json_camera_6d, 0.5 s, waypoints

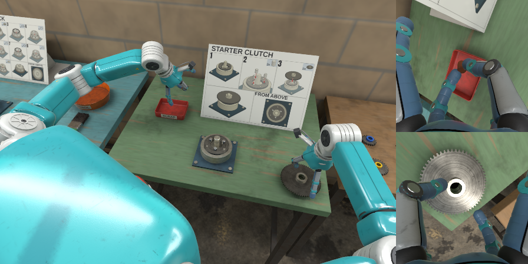R 348 109 799, 3 44 90, 100 7 -7, 52, tips 0 -33 123, 96 0 109, 0 33 123, -96 0 109. L -60 -172 968, 38 29 88, 74 48 -47, 7, tips 0 10 123, 76 0 121, 0 -11 123, -76 0 121. Base. Camera 756, 0 -69 -73
{"right": {"position": [0.348, 0.109, 0.799], "rotation": [0.094, -0.893, 0.441, 0.995, 0.072, -0.066], "gripper": 0.052, "thumb": [0.000, -0.033, 0.123], "index": [0.096, 0.000, 0.109], "middle": [0.000, 0.033, 0.123], "ring": [-0.096, 0.000, 0.109]}, "left": {"position": [-0.060, -0.172, 0.968], "rotation": [0.560, -0.828, 0.033, 0.738, 0.480, -0.474], "gripper": 0.007, "thumb": [0.000, 0.010, 0.123], "index": [0.076, 0.000, 0.121], "middle": [0.000, -0.011, 0.123], "ring": [-0.076, 0.000, 0.121]}, "base": [0.000, 0.000, 0.000]}

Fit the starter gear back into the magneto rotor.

{"right": {"position": [0.349, 0.149, 0.844], "rotation": [0.092, -0.893, 0.441, 0.995, 0.070, -0.065], "gripper": 0.052, "thumb": [0.000, -0.032, 0.124], "index": [0.097, 0.000, 0.108], "middle": [0.000, 0.032, 0.123], "ring": [-0.096, 0.000, 0.109]}, "left": {"position": [-0.060, -0.172, 0.968], "rotation": [0.560, -0.828, 0.033, 0.738, 0.480, -0.474], "gripper": 0.000, "thumb": [0.000, 0.002, 0.119], "index": [0.075, 0.000, 0.122], "middle": [0.000, 0.002, 0.117], "ring": [-0.075, 0.000, 0.122]}, "base": [0.000, 0.000, 0.000]}
